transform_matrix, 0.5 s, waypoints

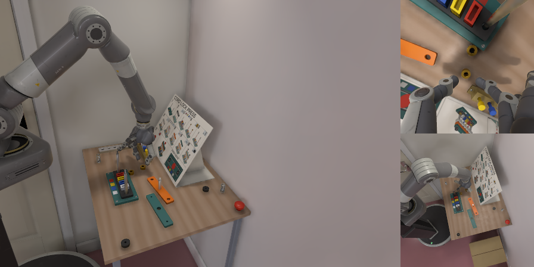R 538 -129 839, 0 4 -100, 1 100 4, 37, tips 0 -32 176, 30 125 157, 0 29 178, -30 118 163. Base. Camera -228 -884 1543, 77 45 -46, 54 -84 9
matrix: -1.000 0.010 -0.003 0.538 0.010 0.999 0.038 -0.129 0.003 0.038 -0.999 0.839; gripper: 0.037; thumb: 0.000 -0.032 0.176; index: 0.030 0.125 0.157; middle: 0.000 0.029 0.178; ring: -0.030 0.118 0.163
base: 0.000 0.000 0.000

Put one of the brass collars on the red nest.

matrix: -1.000 0.014 -0.002 0.538 0.014 0.999 0.038 -0.130 0.002 0.038 -0.999 0.829; thumb: 0.000 -0.031 0.177; middle: 0.000 0.030 0.178; ring: -0.030 0.124 0.157
base: 0.000 0.000 -0.001
